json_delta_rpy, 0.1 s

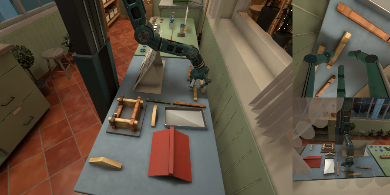R 478 57 57, -2 -1 -100, -100 1 2, 43, tips 0 -30 153, 26 15 152, -26 15 152. Base. Camera 338 -671 666, -17 68 -71, 98 21 -3

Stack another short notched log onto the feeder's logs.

{"arm": {"position": {"x": 1.0, "y": 0.9, "z": -0.4}}}
